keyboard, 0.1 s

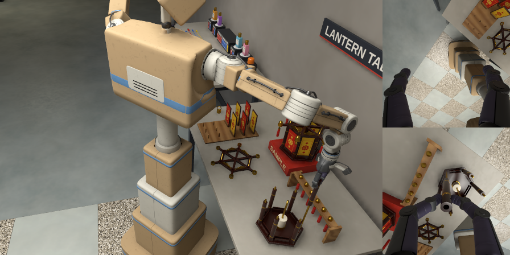R 521 910 820, 0 100 0, -74 0 -68, 11, tips 0 -14 146, 0 14 146. L -109 659 1587, 0 100 0, 80 0 -59, 126, tips 0 75 146, 0 -74 147. Base. Camera 1231, 1 62 79, 100 -2 0

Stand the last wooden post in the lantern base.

R> f2 x11
